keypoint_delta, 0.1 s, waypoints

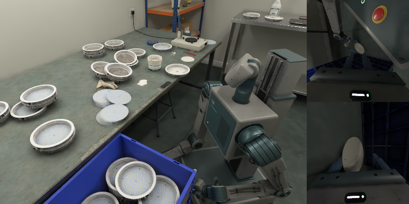R -56 1336 713, -17 75 -63, -40 -64 -65, 90. L 214 1068 587, -51 71 49, 51 71 -49, 26. Camera 1412, 0 59 81, 100 1 0

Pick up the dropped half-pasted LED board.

R496494501503495492507499499 L500500499501500500501500500
